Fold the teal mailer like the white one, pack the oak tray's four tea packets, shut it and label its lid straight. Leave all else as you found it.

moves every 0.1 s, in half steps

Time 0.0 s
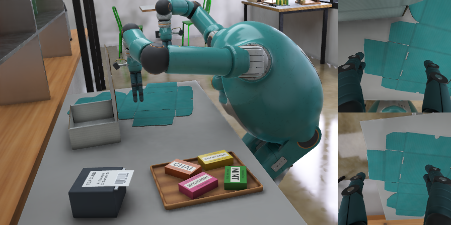C521 R490600691500600501510501401126t500425646i512574647m488574647e526554754 L461613610500600501490499600126t500575645i512426647m488426647e484565539

hold
B499498499
B495494498
B489488496
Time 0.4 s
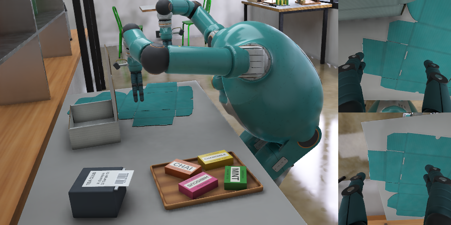C521 R491600692501600501510501401126t500425646i512574647m488574647e527554756 L461613612500600501490499600126t500575645i512426647m488426647e485565541

B484482493
B479477491
B476473490
B473470489
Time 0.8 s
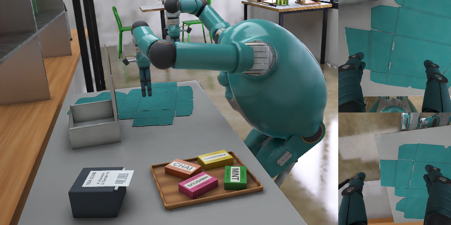C521 R501600706501600501507501400126t500425646i512574647m488574647e538554767 L469613627500600501493499600126t500575645i512426647m488426647e490565553

B471467488
B469465487
B468464486
B469466487
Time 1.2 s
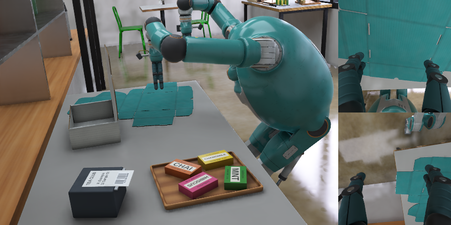C521 R516600726501600501503501400126t500425646i512574647m488574647e555554785 L482612648500600500497500600126t500575645i512426647m488426647e499565573

B470467488
B473470489
B476473490
B480477491
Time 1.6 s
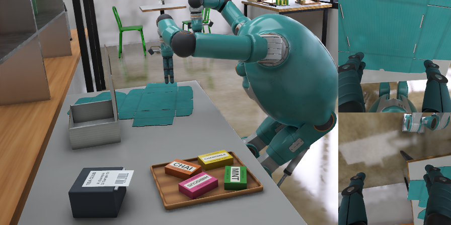C521 R530600742500600501500501400126t500425646i512574647m488574647e571554800 L493612665500600500500500600126t500575645i512426647m488426647e508565590

B484482493
B489488495
B495495498
hold
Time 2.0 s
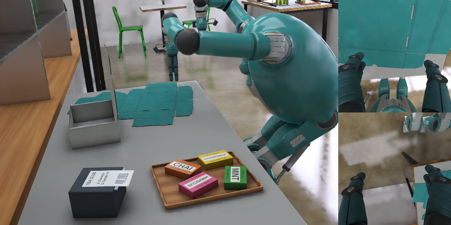C521 R535600747500600501499501400126t500425646i512574647m488574647e578554806 L497612671500600500502500600126t500575645i512426647m488426647e512565597

hold
hold
hold
hold
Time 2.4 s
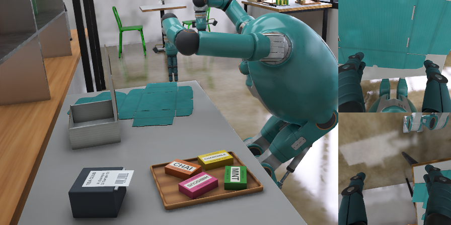C521 R534600747501600501499501400126t500425646i512574647m488574647e578554806 L496613670500600501502499600126t500575645i512426647m488426647e512565597

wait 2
R500494500 L500494500
R500482500e504480499 L500482500e500496502
R500466500500500502500e510458497 L500464500500500502500e502486502
R500454500e517438494 L500452500e503470505
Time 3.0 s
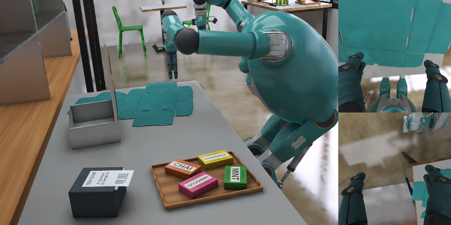C521 R534596747500600501499501400126t500425646i512574647m488574647e579549805 L496608670499600501502499600126t500575645i512426647m488426647e512563597

R502446500e518432490 L502446500e505464505
R500446500e518432490 L500446500e507462505
R500456500500500500500e518434490 L500454500e508462503
R500458500e518434488 L500458500e508460501
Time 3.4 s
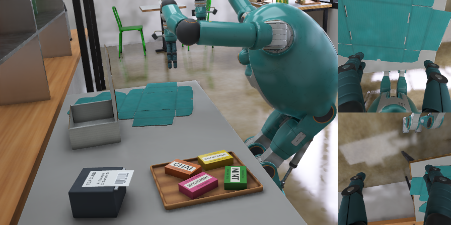C521 R535585747500600501499501400126t500425646i512574647m488574647e583535803 L496597670499600500502500600126t500575645i512426647m488426647e513555598

R500460498e518434488 L500460500e510462501
R500464498e518434488 L500464500e510464501
R500464500e518432486 L500466500e510462501
R500466500e516430484 L500470500e512464502
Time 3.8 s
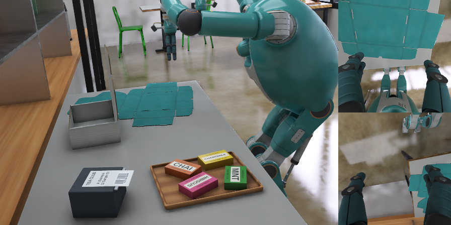C521 R535576747500600501499501400126t500425646i512574647m488574647e586520800 L496588670499600500502500600126t500575645i512426647m488426647e515546599

R498480500e512432484 L500482500e512472502
R498496500500500498500 L500500500500500498500e506494503
hold
hold
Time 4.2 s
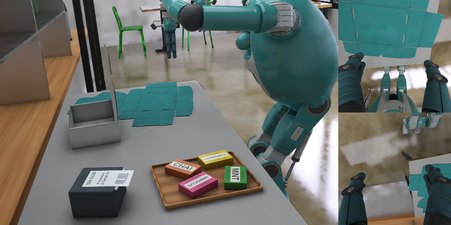C521 R535574747501600501499501400126t500425646i512574647m488574647e588510798 L496587670500600500501500600126t500575645i512426647m488426647e517544599

hold
R500498500
R497504495498500502500
R481526475490500501500
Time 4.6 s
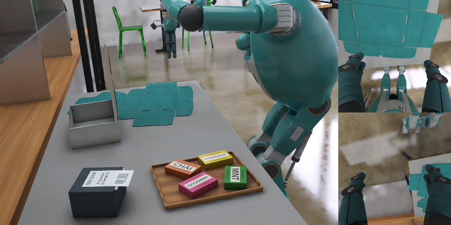C521 R534574746500600500499500400126t500425646i512574647m488574647e588510798 L496587670500600501502499600126t500575645i512426647m488426647e517544599

R466548455480500501500
R459558448476500501500
R457558445476500501500
R457558445475500503500
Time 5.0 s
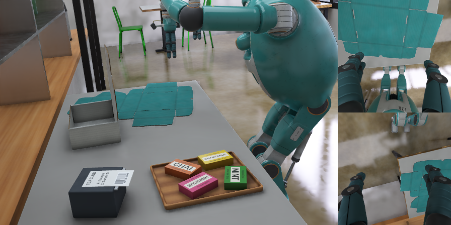C521 R526586736501599485499485401126t500425646i512574647m488574647e580506791 L496587670500600500502500600126t500575645i512426647m488426647e517543599

R457560445475500503500
R457560447475500503500e441522486
R460552452477500503500e446534494
R478530471486500502500e470524500
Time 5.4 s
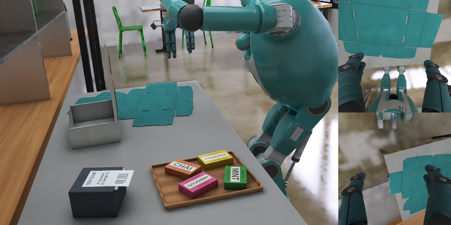C521 R518598724500595468499468405126t500425646i512574647m488574647e567509787 L496587670500600500502500600126t500575645i512426647m488426647e517544599

R493508489
R500500498498500502500
hold
hold
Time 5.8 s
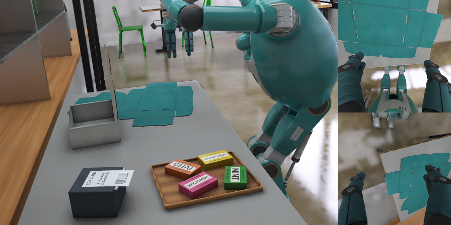C521 R517600723499594466499466406126t500425646i512574647m488574647e566510787 L496586670500600501502499600126t500575645i512426647m488426647e517544599

L502502502500500498500
R500498500 L505504505505500497500
L511506508507500493500
L519506511512500488500e501506492
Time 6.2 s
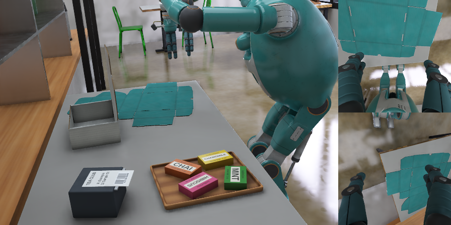C521 R517599723499594466499466406126t500425646i512574647m488574647e566510787 L498587671503600503501497600126t500575645i512426647m488426647e517545599

L524508518514500484500e501506492
L529508520519500480500e502512488
L535508525523498477500e502520484
L540502528526498471500e503524482
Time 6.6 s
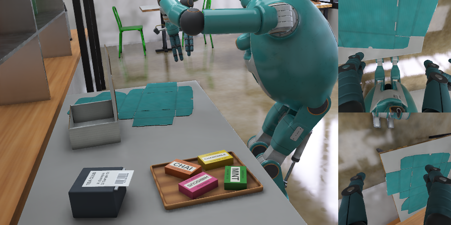C521 R517599723499594466499466406126t500425646i512574647m488574647e566510787 L504589676517597517499483599126t500575645i512426647m488426647e517547596

L546498531529496468500e503528482
L546492535533494464500e505530478
L545482537536490461500e508530475
L543472536538486459500e508532473
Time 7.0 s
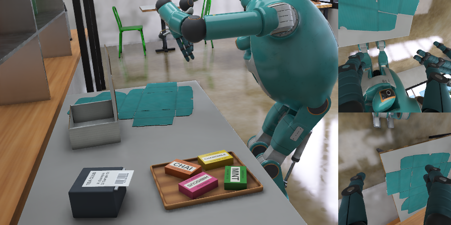C521 R517599723499594466499466406126t500425646i512574647m488574647e566510787 L515586684540583540488462592126t500575645i512426647m488426647e518553592

L539462536541484455500e510536471
L532448533541482451500e512538471
L520438529542478447500e514540470
L507432523542474443500e517542468
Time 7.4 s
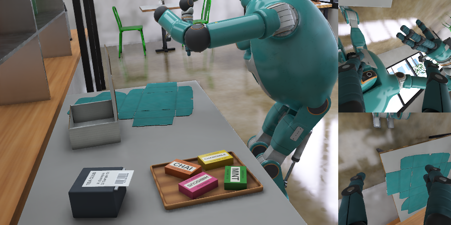C521 R517599723499594466499466406126t500425646i512574647m488574647e566510787 L522575692556549567459446574126t500575645i512426647m488426647e520561586

L488424516543468441500e519542464
L469422508539466439500e521540465
L450424497538462435500e525542465
L429428486536458434500e527540463
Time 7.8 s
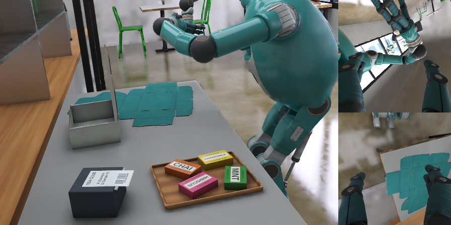C521 R517599723499594466499466406126t500425646i512574647m488574647e566510787 L516557694547501588420457543126t500575645i512426647m488426647e525569578

L411438473534456432500e530538462
L395450459530454430500e532534462
L384462447526452431500e534526460
L377478438520450430500e534522460
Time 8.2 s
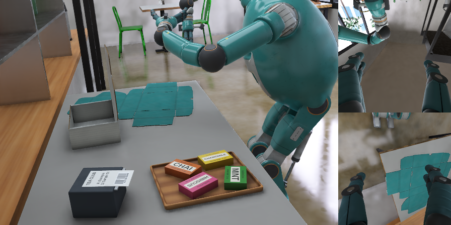C521 R517599723499594466499466406126t500425646i512574647m488574647e566510787 L493545686506467594400499506126t500575645i512426647m488426647e532576570

L383498431514450431500e534516460
L393512426507452434500e532506460
L411526427501456437500e530500462
L431540430494462441500
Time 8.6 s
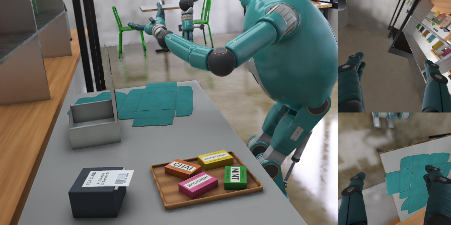C521 R517599723499594466499466406126t500425646i512574647m488574647e566510787 L468548670458472586416547474126t500575645i512426647m488426647e538577561

L452548437488468444500
L472554441484472445500e527486469
L494560445479478447500e526486471
L513568449475484448500e526484473
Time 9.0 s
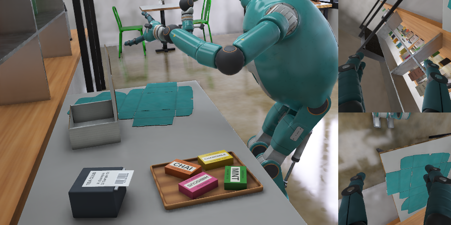C521 R517599723499594466499466406126t500425646i512574647m488574647e566510787 L462560657435504576448571452126t500575645i512426647m488426647e544574554

L529570454473490450500e524482475
L544570458473494450500e521480477
L556568461473498452500e519480478
L564564461470502455500e519480480
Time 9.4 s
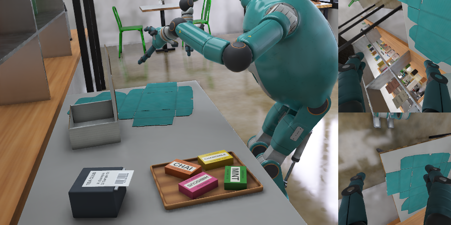C521 R517600723499594466499466406126t500425646i512574647m488574647e566510787 L471576647440542568478573435126t500575645i512426647m488426647e549570549

L570558461470504457500e516482484
L576554462471506460500e514484488
L576546462473508462500e514486488
L574540462473510464500e512486490
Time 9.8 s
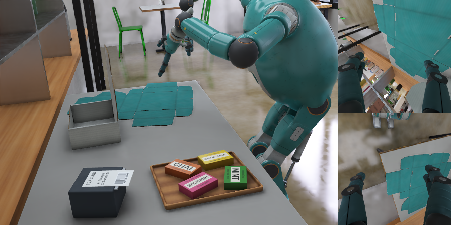C521 R517599723499594466499466406126t500425646i512574647m488574647e566510787 L488589639460571558494561421126t500575645i512426647m488426647e553567546

L572532462474510468500e509486491
L568526465478510471500e507490493
L563522467480510473500e507492495
L555514467481510477500e507490495
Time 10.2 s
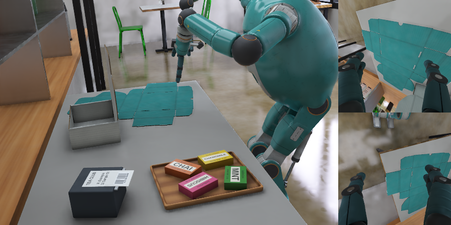C521 R517599723499594466499466406126t500425646i512574647m488574647e566510787 L503595630481587546500547412126t500575645i512426647m488426647e555564544

L551512471483510479500e505492497
L544510476486508482500e502496498
L533504480488506486500e503496496
L527504484490506488500e500496500
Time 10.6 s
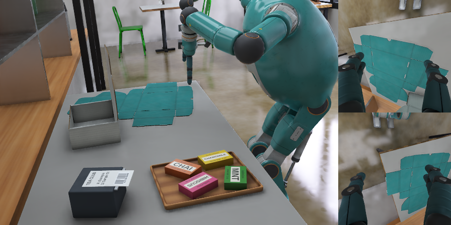C521 R517599723499594466499466406126t500425646i512574647m488574647e566510787 L513597624495593537500537407126t500575645i512426647m488426647e557563543

L520502487493504491500e500496500
L511502492497502495500
hold
hold
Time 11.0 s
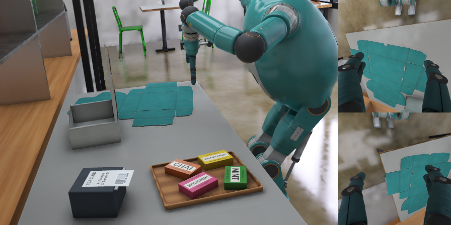C521 R517599723499594466499466406126t500425646i512574647m488574647e566510787 L516597622500594534499534406126t500575645i512426647m488426647e557562543

hold
hold
Re499512510
Re497528520
Re499532522
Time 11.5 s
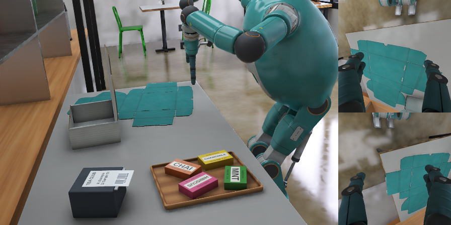C521 R517599723499594466499466406126t500425646i512574647m488574647e566513789 L516597622500594534499534406126t500575645i512426647m488426647e557562543

Re499532520
Re499532520
Re497532518
Re500528516
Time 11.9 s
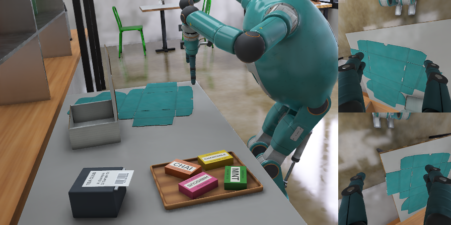C521 R517599723499594466499466406126t500425646i512574647m488574647e566520794 L516597622500594534499534406126t500575645i512426647m488426647e557562543

Re498530514
Re498528512
Re499524510
Re499524510
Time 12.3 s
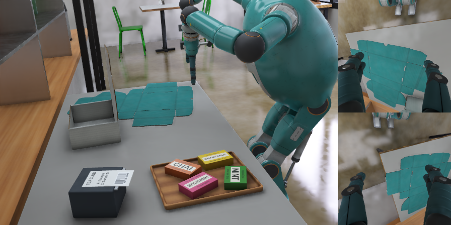C521 R517599723499594466499466406126t500425646i512574647m488574647e566525796 L516597622500594534499534406126t500575645i512426647m488426647e557562543

Re499526510
Re499522508
Re499518506
hold
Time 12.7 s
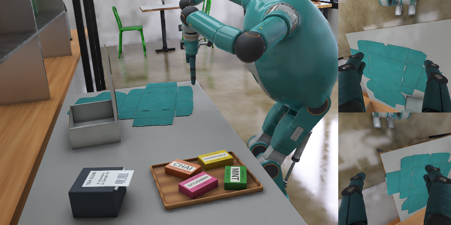C521 R517599723499594466499466406126t500425646i512574647m488574647e565530798 L516597623500594534499534406126t500575645i512426647m488426647e557562543

hold
hold
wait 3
R500500502
R499498506
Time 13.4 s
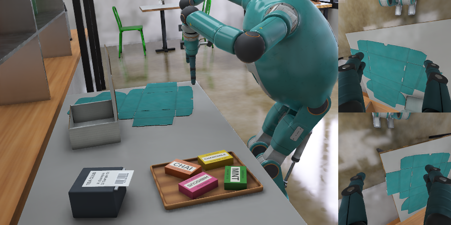C521 R517599723499594466499466406126t500425646i512574647m488574647e565530798 L516597622500594534499534406126t500575645i512426647m488426647e557562543

R497498510502502500500
R496498514504504503500
R495496518504506503500
R495494520504506503500e512486502
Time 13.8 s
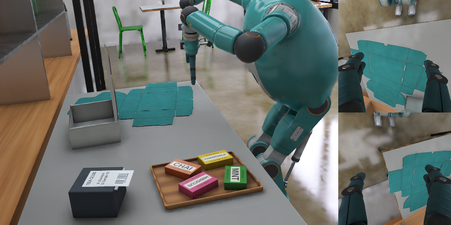C521 R516599726497595468497468405126t500425646i512574647m488574647e567530799 L516597622500594534499534406126t500575645i512426647m488426647e557562543

R493494523504506503500
R492494525503506505500
R492494529505508505500e517492506
R491492533505510505500e520486505
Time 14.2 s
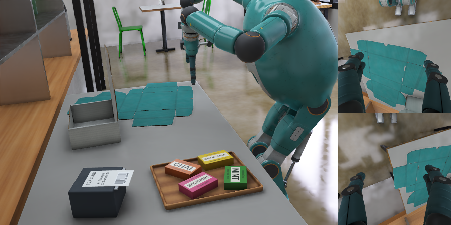C521 R514598731493595471493470405126t500425646i512574647m488574647e570528800 L516597622500594534499534406126t500575645i512426647m488426647e557562543

R491490533503510505500e522486505
R493490535503512505500e525494510
R493490537503512505500e525496510
R492490539503512505500e525496510
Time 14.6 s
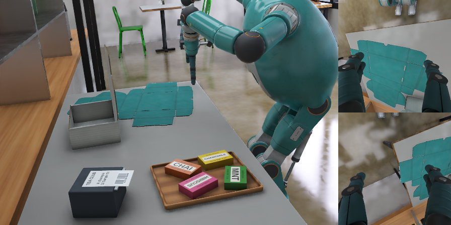C521 R512595739487596474486473405126t500425646i512574647m488574647e576526802 L516597622500594534499534406126t500575645i512426647m488426647e557562543

R492490539501514504500e527502512
R492490539501514504500e527502512
R495494538499514504500e527504510
R495494536497514506500e529508510
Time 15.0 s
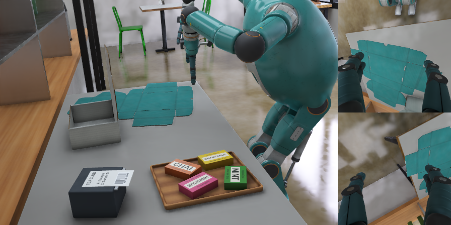C521 R511593748482595476477472407126t500425646i512574647m488574647e581526804 L516597622500594534499534406126t500575645i512426647m488426647e557562543

R495496534497514504500
R496498530495514503500
R496502526493512503500
R495504522492512503500
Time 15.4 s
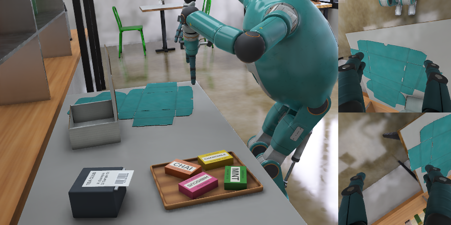C521 R510593754477594475469468410126t500425646i512574647m488574647e587530807 L516597622500594534499534406126t500575645i512426647m488426647e557562543

R494506515492510503500e514530516
R495508509492508503500e508536513
R492510501488508502500e502542512
R491514495486506500500e500542512
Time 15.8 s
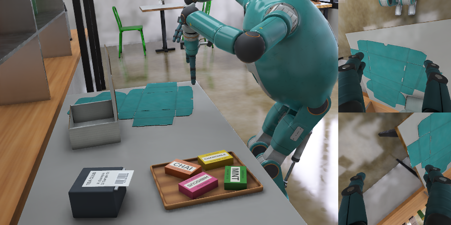C521 R508595756473591470464461415126t500425646i512574647m488574647e589537810 L516597622500594534499534406126t500575645i512426647m488426647e557562543

R492516489488504498500e493540509
R491516480488502498500e487540506
R490516472488500498500e481538503
R489516466488498498500e476536501
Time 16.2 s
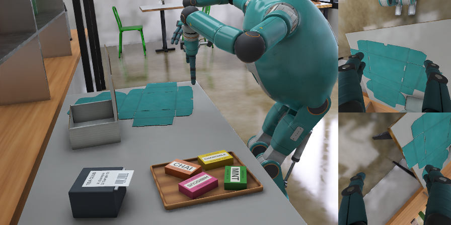C521 R506598752474588462462454420126t500425646i512574647m488574647e586546812 L516597622500594534499534406126t500575645i512426647m488426647e557562543

R488514460488496498500e472536500
R488514454488494498500e466536495 Le500498500
R489512448490494499500e463532493
R490512444492492497500e457526490
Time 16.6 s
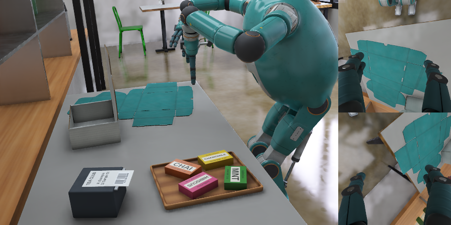C521 R504601741477585453464448423126t500425646i512574647m488574647e579553811 L516597622500594534499534406126t500575645i512426647m488426647e557562543

R490508442492490497500e455518488
R492506442494488497500e454514485
R496508441496486497500e456512486
R498504441498486498500e452508481
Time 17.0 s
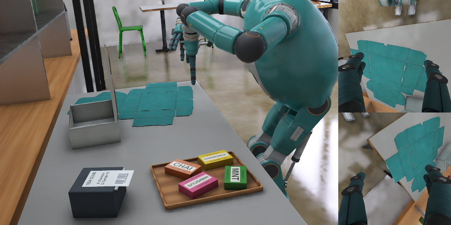C521 R502603729483584448470446422126t500425646i512574647m488574647e569557808 L516597622500594534499534406126t500575645i512426647m488426647e557562543

R498502443498486498500e452502479 L500498500
R500502445500488498500e453498477
R501502448502488500500e457494478
R505500452504486501500e457490476
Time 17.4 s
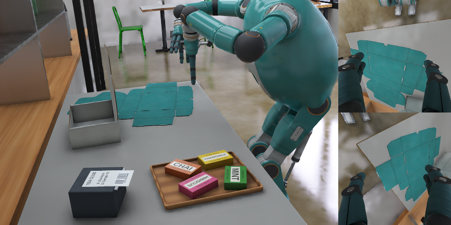C521 R503604716489584447477446419126t500425646i512574647m488574647e559556803 L516597623500594534499534406126t500575645i512426647m488426647e557562543

R504500456504486499500e459488476
R506502460504488499500e463486477
R505500462504490501500e467484477
R507500467506490501500e469484477
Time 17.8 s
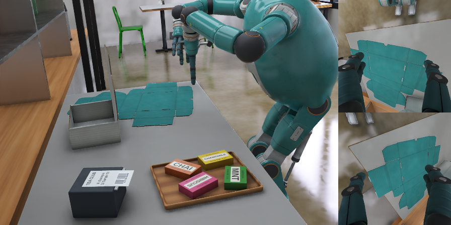C521 R504604708494586450485449415126t500425646i512574647m488574647e551553798 L516597623500594534499534406126t500575645i512426647m488426647e557562543

R504500472506490501500e471482478
R503500476506490501500e476482482
R505500478506492501500e478484481
R505500482506494501500e482484483
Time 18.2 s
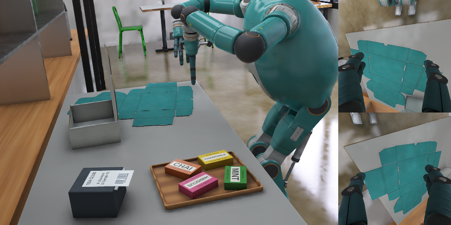C521 R505604702497588453491453412126t500425646i512574647m488574647e545550793 L516597622500594534499534406126t500575645i512426647m488426647e557562543

R504500486506494503500e486486486
R504502488506494501500e486488488
R501498490504496501500e489488490
R501500494502498500500e495492495
